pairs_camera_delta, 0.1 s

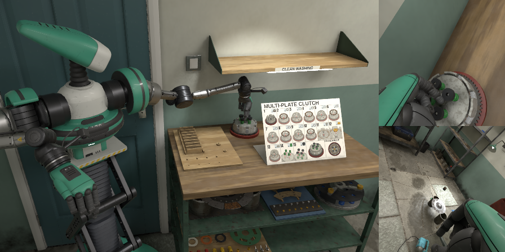R -251 218 740, 10 93 36, 80 14 -58, 5, tips 15 32 125, 16 61 126, 7 43 74, -10 40 66, -21 39 59. L 319 -51 1645, -8 96 26, -36 22 -91, 26, tips 15 -19 124, 15 -75 125, 6 -43 74, -10 -40 66, -22 -39 60. Base. Camera 801, 0 -90 -44

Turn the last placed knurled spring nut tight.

R: position x=+0 y=+0 z=+0 grip=+1 thumb thumb_x=+0 thumb_y=+0 thumb_z=+0 index index_x=+1 index_y=+0 index_z=+0 middle middle_x=+0 middle_y=+0 middle_z=+0 ring ring_x=+0 ring_y=+0 ring_z=+0 little little_x=+0 little_y=+0 little_z=+0 | L: position x=+8 y=+0 z=+6 rotation rx=+0.0 ry=+0.1 rz=-0.1 grip=-1 thumb thumb_x=+0 thumb_y=+0 thumb_z=+0 index index_x=+0 index_y=+0 index_z=+0 middle middle_x=+0 middle_y=+0 middle_z=-1 ring ring_x=+0 ring_y=+0 ring_z=+0 little little_x=+0 little_y=+0 little_z=+0 | base forward=+0 left=+0 turn_left=+0.0
